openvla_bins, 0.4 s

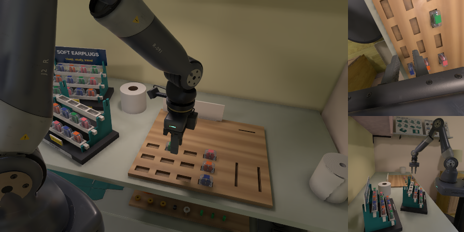R 7 81 668, -6 81 58, 29 -54 79, 28. Base. Camera 1320, 5 -81 -58

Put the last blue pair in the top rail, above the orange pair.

189 165 121 128 120 122 66 128 128 128
